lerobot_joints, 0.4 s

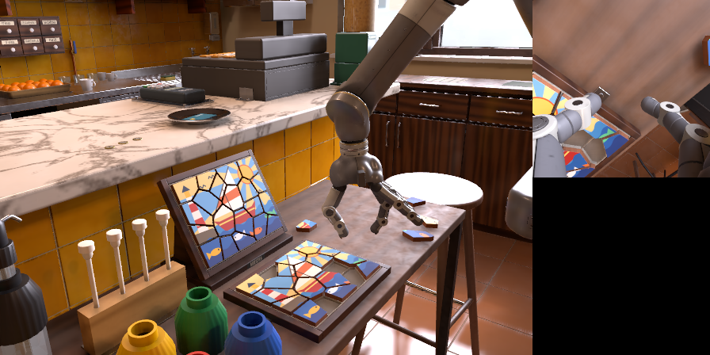R joints -57 30 -34 120 10 49 132, 445 191 66, -7 -6 -100, -74 -66 10, 49, tips 0 -37 176, 30 124 157, 0 35 178, -30 124 157. Torso joints 708. Base. Camera -15 1039 517, 62 -71 -33, -76 -65 -3
{"j1.pos": -56.7, "j2.pos": 30.1, "j3.pos": -34.4, "j4.pos": 120.2, "j5.pos": 9.9, "j6.pos": 49.1, "j7.pos": 132.5, "grip.pos": 32, "thumb_x.pos": 0.0, "thumb_y.pos": -37.4, "thumb_z.pos": 175.7, "index_x.pos": 30.3, "index_y.pos": 124.2, "index_z.pos": 157.0, "middle_x.pos": 0.0, "middle_y.pos": 35.3, "middle_z.pos": 177.5, "ring_x.pos": -30.3, "ring_y.pos": 124.2, "ring_z.pos": 157.4, "t1.pos": 707.9, "forward.pos": 0.0, "left.pos": 0.0, "turn_left.pos": 0.0}

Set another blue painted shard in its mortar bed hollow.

{"j1.pos": -47.2, "j2.pos": 21.4, "j3.pos": -37.3, "j4.pos": 135.1, "j5.pos": 12.2, "j6.pos": 37.2, "j7.pos": 121.0, "grip.pos": 33, "thumb_x.pos": 0.0, "thumb_y.pos": -37.5, "thumb_z.pos": 175.7, "index_x.pos": 30.3, "index_y.pos": 124.2, "index_z.pos": 156.9, "middle_x.pos": 0.0, "middle_y.pos": 35.5, "middle_z.pos": 177.4, "ring_x.pos": -30.3, "ring_y.pos": 123.8, "ring_z.pos": 157.7, "t1.pos": 707.9, "forward.pos": 0.0, "left.pos": 0.0, "turn_left.pos": 0.0}
